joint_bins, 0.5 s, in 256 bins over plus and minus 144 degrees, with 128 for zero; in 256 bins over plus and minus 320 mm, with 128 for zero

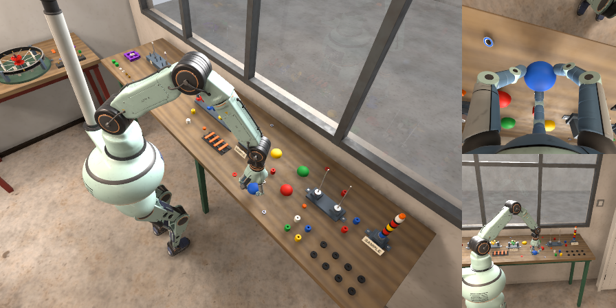R joints 54 46 95 9 35 -133, 300 -440 48, 0 0 -100, 30 95 0, 50, tips 0 -31 146, 30 17 146, -28 17 146. Torso joints 301. Base. Camera -192 -851 1021, 42 49 -76, 76 -65 0

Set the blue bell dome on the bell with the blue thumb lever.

119 119 138 127 126 123 62 128 128 128 128 128 128 128 128 128 128 128 128 128
